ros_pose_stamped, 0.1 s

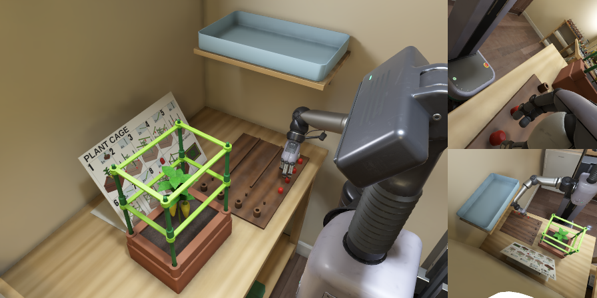R 326 -468 819, -1 1 -100, -6 100 1, 28, tips 12 19 105, 20 59 105, 5 60 105, -8 34 55. Base. Camera 87 392 1657, 39 -65 -65, -85 -52 1
pose: {position: {x: 0.3260, y: -0.4679, z: 0.8193}, orientation: {x: 0.031, y: -1.000, z: -0.003, w: 0.004}}
gripper: {position: 0.0280}
thumb: {thumb_x: 0.0125, thumb_y: 0.0188, thumb_z: 0.1046}
index: {index_x: 0.0200, index_y: 0.0591, index_z: 0.1050}
middle: {middle_x: 0.0050, middle_y: 0.0596, middle_z: 0.1049}
ring: {ring_x: -0.0078, ring_y: 0.0337, ring_z: 0.0549}
base: {forward: 0.0000, left: 0.0000, turn_left: 0.000}

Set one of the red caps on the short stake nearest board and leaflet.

pose: {position: {x: 0.3264, y: -0.4690, z: 0.8181}, orientation: {x: 0.030, y: -1.000, z: 0.000, w: 0.003}}
gripper: {position: 0.0278}
thumb: {thumb_x: 0.0126, thumb_y: 0.0188, thumb_z: 0.1046}
index: {index_x: 0.0200, index_y: 0.0592, index_z: 0.1050}
middle: {middle_x: 0.0050, middle_y: 0.0597, middle_z: 0.1049}
ring: {ring_x: -0.0078, ring_y: 0.0331, ring_z: 0.0551}
